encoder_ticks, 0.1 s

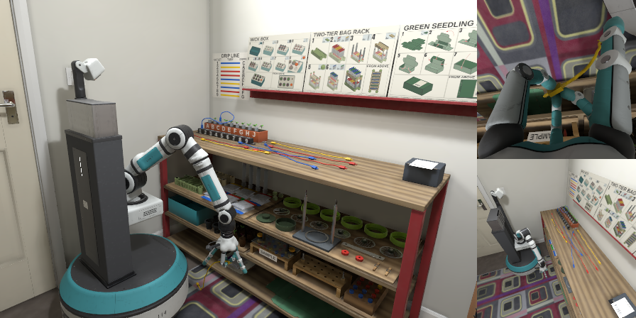R joints 65 44 109 1 28 -91, 273 -444 312, 0 -1 -100, 91 42 0, 12, tips 0 -15 132, 100 -33 140, 8 12 132, -8 11 132, -98 -32 141. Torso joints 202. Base. Camera -622 -1312 1173, 71 65 -27, 68 -74 2
2786,2544,3284,2057,2365,1017,12,0,-15,132,100,-33,140,8,12,132,-8,11,132,-98,-32,141,202,0,0,2048

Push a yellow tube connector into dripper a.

2788,2493,3297,2055,2406,1016,0,0,-9,127,99,-33,140,7,7,129,-7,6,130,-100,-32,140,202,0,0,2048
